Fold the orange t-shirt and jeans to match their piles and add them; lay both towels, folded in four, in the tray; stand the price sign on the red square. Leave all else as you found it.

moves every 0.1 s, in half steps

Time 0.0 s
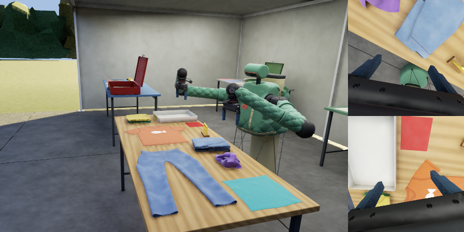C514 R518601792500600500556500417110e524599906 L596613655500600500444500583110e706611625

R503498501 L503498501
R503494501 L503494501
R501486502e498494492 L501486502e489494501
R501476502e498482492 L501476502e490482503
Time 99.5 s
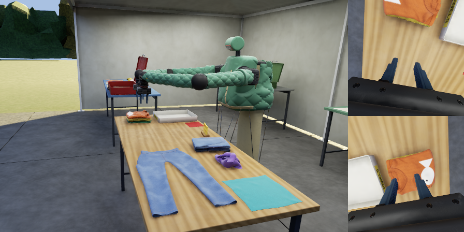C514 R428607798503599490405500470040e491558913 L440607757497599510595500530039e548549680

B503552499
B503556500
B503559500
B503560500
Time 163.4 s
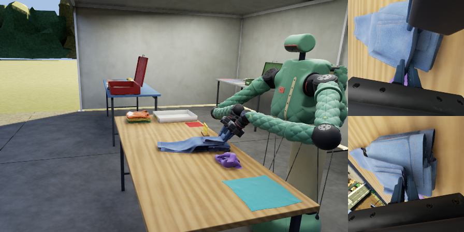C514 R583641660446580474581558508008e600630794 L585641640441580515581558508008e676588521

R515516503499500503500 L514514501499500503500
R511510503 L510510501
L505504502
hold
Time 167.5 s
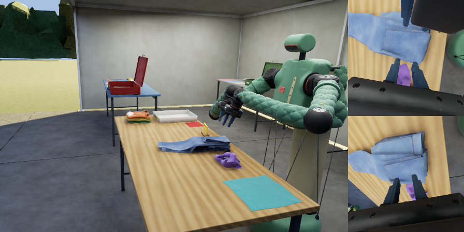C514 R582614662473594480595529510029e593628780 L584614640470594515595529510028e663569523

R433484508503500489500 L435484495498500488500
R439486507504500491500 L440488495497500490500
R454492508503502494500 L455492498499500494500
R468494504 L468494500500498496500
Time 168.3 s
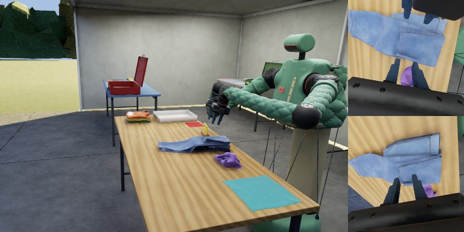C514 R566612664481597483597521510029e590623780 L568612639478597514597521510028e654567529

R478498498499500498500 L478500501
R451500498498500497504 L449500503501500497504e470502524
R421502499500500496500 L421502506502500495500e454500537
R404506501500500496507 L403506507502500495508e445504549
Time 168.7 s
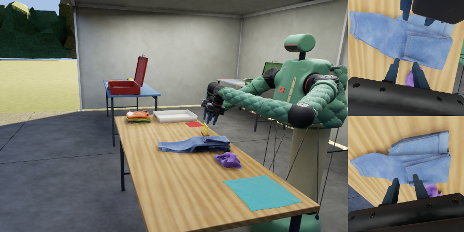C514 R555613663483597482598518510033e588621779 L558613639480597514598518510032e648566534

R401508499499500494500 L399510509502500495500e442508556
R402512498497500495504 L404512508502500496503e445508557
R408514497497500495500 L409514506502500496500
R416518497497500495500 L413516505502500496503
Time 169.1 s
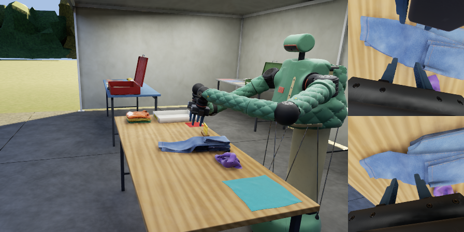C514 R533616662489598481599513510040e585617777 L536616640485598516599513510039e636567545

R418522498498500497500 L417522503502500496500
R421524499500500496506 L420526504502500495503
R427528497500500496500 L426528503502500495500
R430530498497500495500 L430530503502500496503
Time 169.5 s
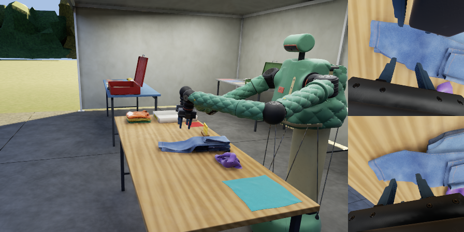C514 R515622662493598481599509510046e582614772 L517622641490598518599508510045e627570558

R435532498497500495500 L434534501502500496500e459514569
R439532498500500496505 L438534500502500496500
R443534497500500496500 L443534500502500496500
R445540497498500497500 L444540499502500496500
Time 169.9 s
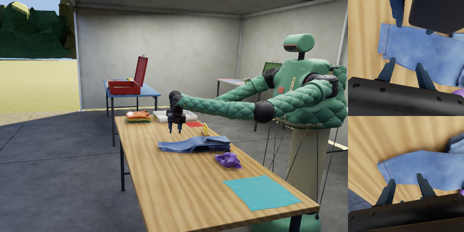C514 R501630662499598480599504510051e580612766 L503630641494598521599504510048e619572571

R451552498499500498500 L449552499501500497500
R456562500501500497500 L456564500499500498503
R464564497501500497500 L465566499499500498500
R473560497 L473560497499500498500
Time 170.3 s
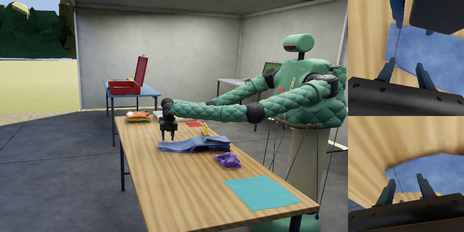C514 R490644661502598479599500510051e579611760 L492644641497598521600501510051e613577585

R481548499500500500500 L483548498
R490530499 L493532499
R497514499 L499514498
L502502499
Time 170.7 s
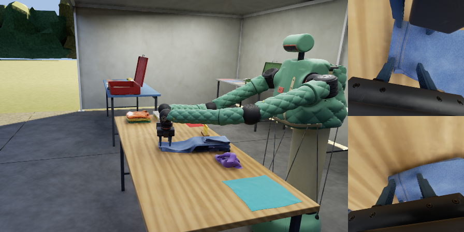C514 R487652661502598479599500510051e580612758 L489652641498598521600500510051e611581592

L502498499500500500500
hold
L504496500
hold
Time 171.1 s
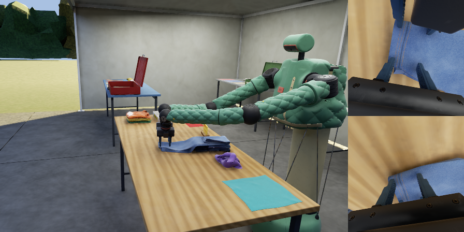C514 R487652662502598479599500510051e580612758 L488652641498598521600500510051e611581592

hold
hold
R502494496
R504494495
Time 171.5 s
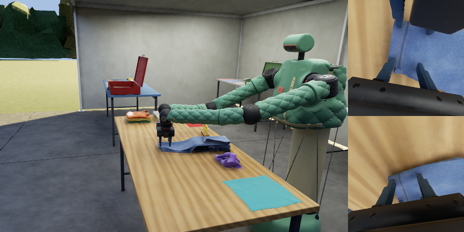C514 R487652661502598479599500510051e580612758 L489652641498598521600500510051e611581592

hold
hold
hold
R502500499 L503498498
R502502499 L503502498
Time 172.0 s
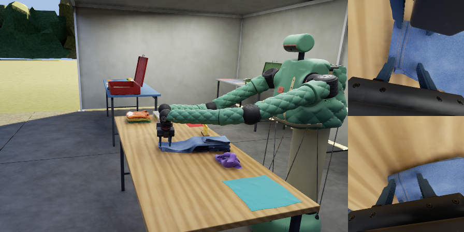C514 R487652661502598479599500510051e580612758 L489652641498598521600500510051e611581592

R503506498 L503508498e488502539
R503510498 L504510500
R503512498 L503508498
R503510498 L503510498500500500497
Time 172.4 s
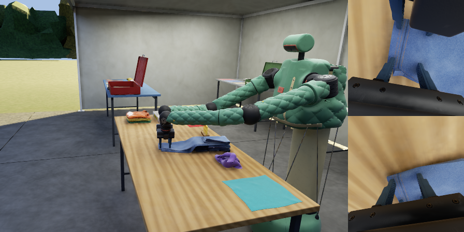C514 R487655661502598479599500510051e580613757 L489655641498598521600500510051e611581593

R503510498 L503510498500500500496
R503508498 L505508497500500500509
R503506498 L505506497
R503508498 L503504498
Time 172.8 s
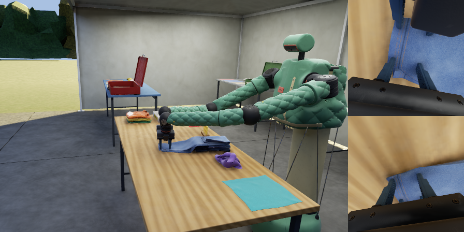C514 R487657661501598479599501510051e580614757 L489657641498598521600500509050e611582594

L503504498
hold
hold
hold
hold
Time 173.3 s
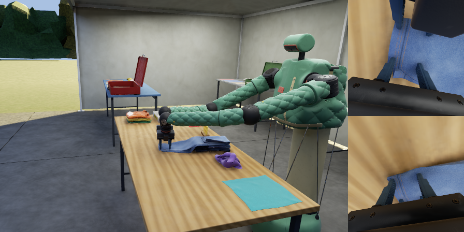C514 R487657660501598479599501510051e580614757 L489657641498598521600500509050e611582594

R507504501501502497493 L506504499500498500494
R509504500501502497490 L509504500500498500490
R509504500 L511504499500500500500
R510504501500500500492 L512504498500500500492
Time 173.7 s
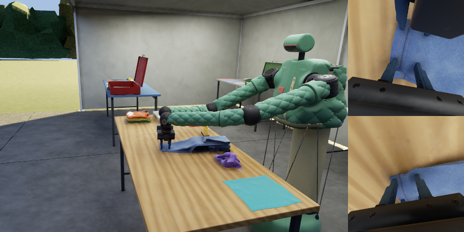C514 R488657661502598479600500510041e581614757 L489657641498598521600500510040e612583593

R510504501 L512504500
R510504501502500499495 L512504500499500498494
R510504501 L512504500
R509504500501500497494 L512504500500500500494
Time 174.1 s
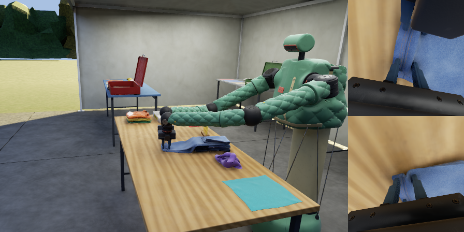C514 R489657661501598479600501510029e581615758 L491657641498598520599500510028e612583591

R509504500 L512504500
R510504501500500500493 L511504499502500499494
R510504501 L511504499
R510504501500500500493 L512506498499500498493
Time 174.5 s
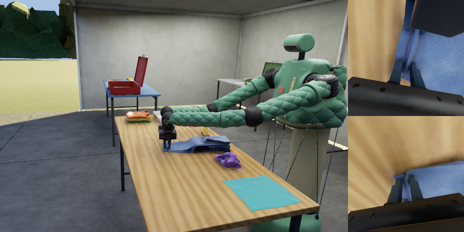C514 R490657661502598479600501510018e581616759 L492657641497598521599501510018e613583589

R510504501 L512506498
R510506501502500499493 L511508499499500498493
R512506500502500499493 L513508499501500497493
R512510500501500497495e503508480 L515510498
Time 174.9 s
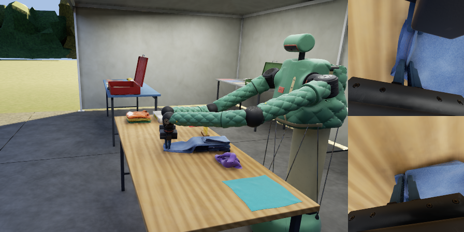C514 R492656661501598479600501510011e582616760 L493657641497598521599500510008e614584588

R510508501501500497495e503508480
R507508501502500499495
hold
hold
hold
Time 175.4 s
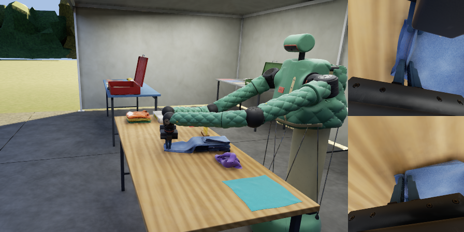C514 R492656661501598478600501510010e583617760 L494657641498598521599500510008e614584587

hold
hold
R505498502 L506498499498500501500
R505484502 L508484498
R505468502503500501500 L508466498
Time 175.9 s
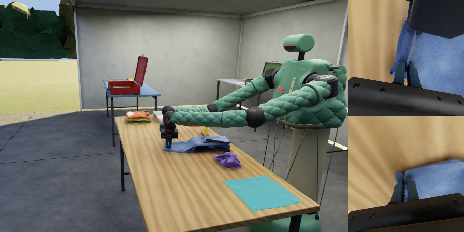C514 R492654661502598479600500510008e582617760 L494655641497598521599501510007e614583586

R507452501502500503500 L508450498499500503500e494480501
R510444501500500504500 L511442499500500504500e495476496
R511442503500500504500 L511440499500500504500
R510442501500500504500 L511442499500500504500
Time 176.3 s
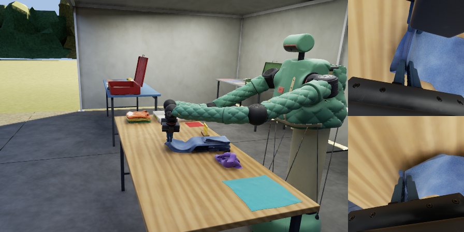C514 R494643661498598479599504510008e581614763 L496643642494598521599504510007e616578580

R512446500500500504500 L513448499498500505500
R514446501500500504500 L516448500498500505500
R518446504499500507500 L519446501500500504500
R521446504499500507500 L522444502500500504500
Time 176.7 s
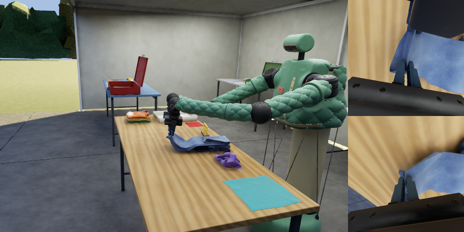C514 R497632662494597478599508509008e580612766 L499632642490597520599508510007e618574573

R525446504500500504500 L524446502498500505500e504480486
R527448503500500504500 L528450500498500505500
R527452503499500507500 L528452500500500504500
R530454504 L529454502500500504500
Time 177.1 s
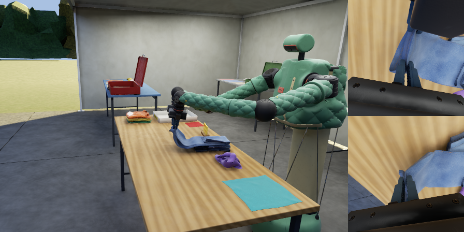C514 R503621663490597478599513509008e580610770 L504622643486597520599512510007e621569566

R531460506500500504500 L531458503498500505500
R532462505501498506500 L533460502499502507500
R536462503499500507500 L536462503499500507500
R541460504499500507500 L542462501498500505500
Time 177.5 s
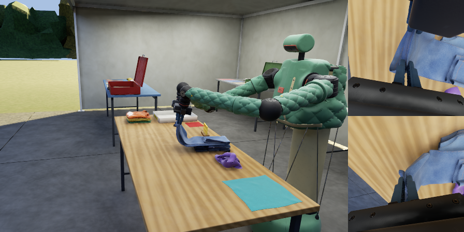C514 R510613664485596477598517509008e580610774 L512614644481596519598517510007e624566560

R545462507501500506500 L546462504500500504500e513488479
R547466506501500506500e505506502 L548464503501500506500e515492478
R549468505498500505500 L550468504499500507500
R551472505498500505500 L550474504498500505500
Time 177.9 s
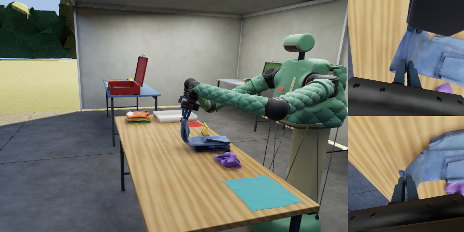C514 R520606665481595477597522509008e582611778 L522607646476595519597522510007e629563552

R551478505501500506500 L551478505498500505500
R550484506501500506500 L551486505498500505500
R550490506501500506500 L551492505500500504500
R552496507499500507500 L551498505501500506500
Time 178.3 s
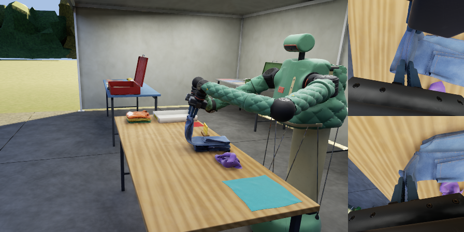C514 R531604667476594477596527509008e583612782 L533604647472594518596527510007e634563547

R552502507499500507500 L551502505499500507500e519508480
R552506507499500507500 L554506506499500507500e519504480
R552508507499500507500 L554508506499502507500e520512482
R555510508499498507500 L554512506499502507500
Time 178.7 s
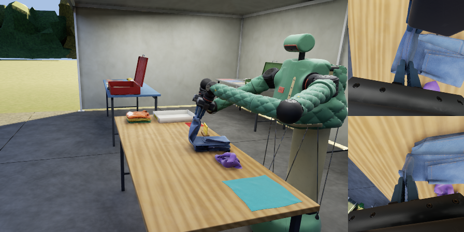C514 R542606668471592476594532509008e587616787 L544606649467593518594532509007e640564541

R554514506501500506500 L554514506499500507500
R551516508501500506500 L551516505499500507500
R548516507499500507500 L547516506499500507500
R545520507500500509500 L545520507498500508500
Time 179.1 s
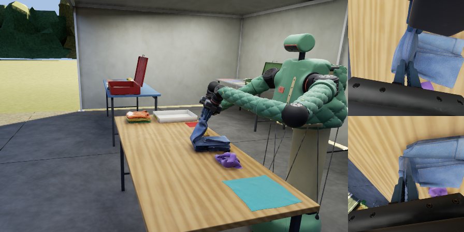C514 R552610670466591475592537509007e591620791 L554610650461590518592538509007e645567537

R542524506500500509500 L544524505498500508500
R542528506499500507500 L541530504498500508500
R540532505499500510500 L540534505499500507500
R538538506499500510500 L537538504500500509500
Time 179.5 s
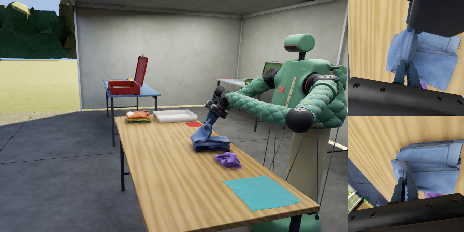C514 R561617671459588475589544509007e596624796 L563617652456588517590543509007e649572534

R535538505500500509500 L534538504499500510500
R532540505500500509500 L534542504499500510500e518530495
R531542506500500509500 L532540505499500510500e518528492
R531540506499500510500 L530540504499500510500e517532497
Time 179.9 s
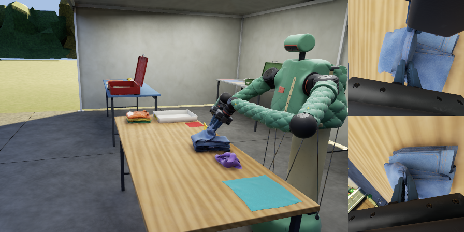C514 R568627672454585475586550509007e602629800 L570627653449585516586550508007e654578532

R531540506500500512500 L530540504499500510500e519534496
R525536504500500512500 L524538502499500510500
R520534503500500509500e519510517 L522534502499500510500
R513524502499500507500 L514526501499500507500
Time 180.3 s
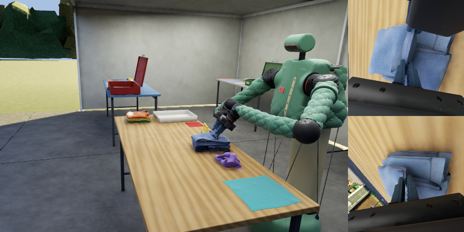C514 R573635673448581474582556509007e608632805 L575635653444581516583556508007e658585531

R511518503 L510518501498498505500
R506508503 L507506501
hold
hold
hold
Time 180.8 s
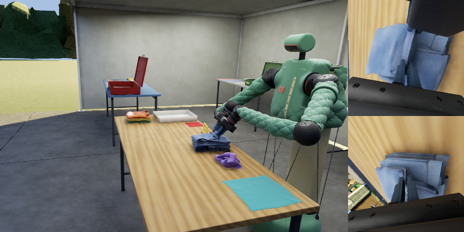C514 R573637673447580474582557508007e610633806 L575637653442580515582557508007e659587531

R503492501500500500511 L503494501500500500511
R505488502502500499534 L504490500501500497534
R510484501502502496500 L509486500502500495500
R514482501501502493540 L513482499501500493540
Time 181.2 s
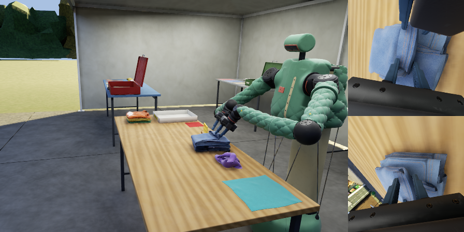C514 R575635673448582474583555508042e609633805 L577635653444582516583555509041e659586531

R516480500500500491521 L517482502500500491522
R514480501501500490511 L515482503500500491512
R510482501501500490500 L510482501501500490500
R507482501501500490505 L507480501501500490504
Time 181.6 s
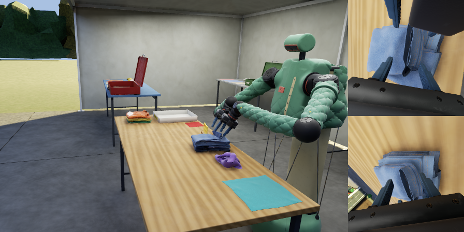C514 R577632674454585474586550509061e608633804 L579632654450585516586550509061e658583531

R504482500502500487500 L504482500500500488500
R502482499501500486504 L503482501501500486505
R502482499501500486500 L500480500501500486500
R500480500502500487505 L501480502502500487505
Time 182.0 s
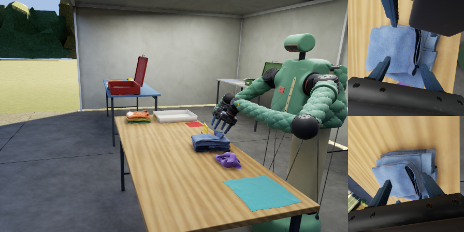C514 R577628674464590476591539509076e605632801 L579628654459590517591540509076e655580531

R500480500502500487500e483490487 L501482502502500487500
R500480500500500488503 L499482498501500486503
R500482500500500488500 L499480498500500488500
R498484501501500490500 L498482501501500490500
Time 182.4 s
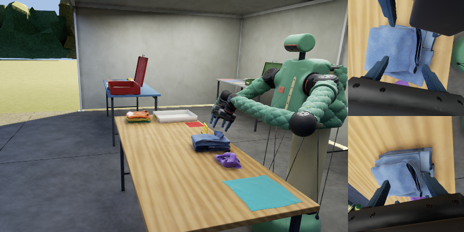C514 R577625674472593476595531509078e602630798 L579625654468593518595531510078e653577532

R497486499501500493500 L498488501501500493500
R499490498500500496500 L500490500500500496500e492490502
R502494499501500497500
hold
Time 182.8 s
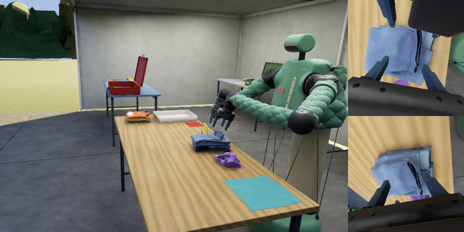C514 R576623673475594477596528509078e601630796 L578623654471594518596528510078e652574532

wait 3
L502498499
R501500502
hold
hold
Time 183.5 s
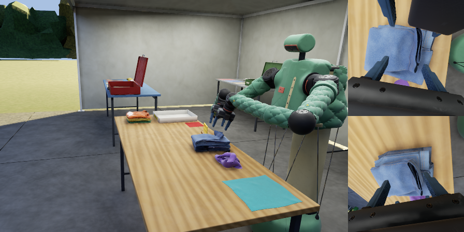C514 R576623674475594477596528509078e601630797 L578623654471594518596528510078e652574532

R503498501
hold
R501496502 L502498499499500498500
R498494504502498499500 L502498499498500497500
R492490509503494498497 L503496501499500494500
R486484515503492498500 L501498502496500489500
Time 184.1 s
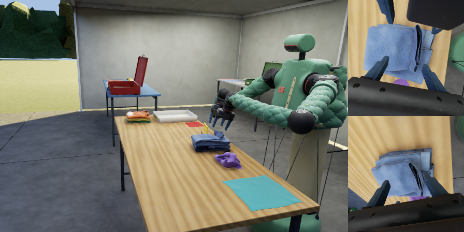C514 R575623675476595478596527512078e601629797 L578623653473595517596525510078e651574533

R483480519504490495500 L501500502492500486500
R481480522506490494497 L502500503491500484500
R481480522505490497493 L504498502492498486500
R481480522505488497500 L502498503494498485500
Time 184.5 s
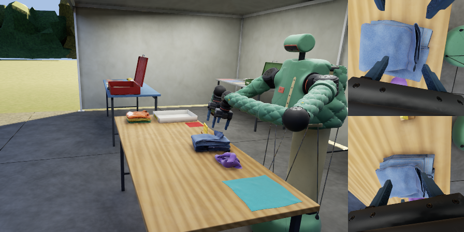C514 R570619679481596479595523520068e598624800 L578624654484598512598515509078e646572537

R481480522507488496497e486472512 L504500502493500483497
R482480521507490496500e479456519 L504500502491500484500
R482482521507490496497e475442528 L505500504492498486500
R481480522505488497500e474436531 L503502505492498486500
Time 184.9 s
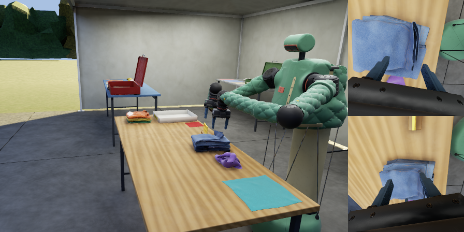C514 R565616684486598483594519529062e594615806 L578625655496600506600503509075e641570541

R481480522504488495500e477438529 L503500505494500485500
R482482521506488494500e482450521 L503500505495500487500
R482480521505486497500e485452518 L503500505494498490500
R482480521504484500500e488450523 L504502507
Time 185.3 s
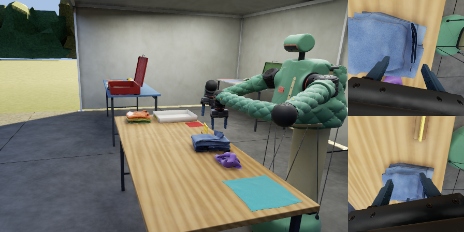C514 R561612690490599486591515539062e590602812 L578625656506600501599494510075e636569546

R482480524504480500497e492460518 L505502509499500498500
R482480524504480500500e495472512 L505502513
R483482523504480500500e493464513 L504504516
R482482524506478499500e490450519 L504506519
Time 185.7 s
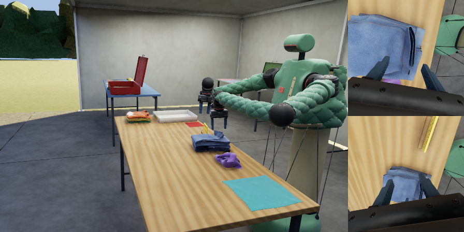C514 R556609695493599488584513553059e589593818 L579627659507600501599493510075e634570548

R482482524505480502500e493460511 L504506519
R482482524505480502500 L506506515
R481482522504478500500 L508506514
R482482521504480500500 L507508512
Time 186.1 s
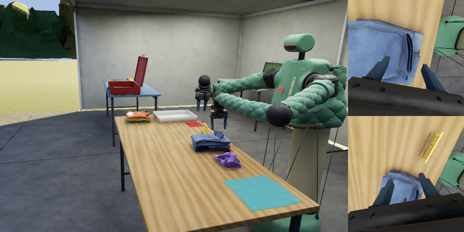C514 R551605701494599491574510567059e589586821 L579629663507600501599493510075e633572550

R482482521506480499500 L508512509
R484482521507478501500 L510518506
R484484521509476500500e491470500 L511524503
R485484518509478500500e489454504 L513528502
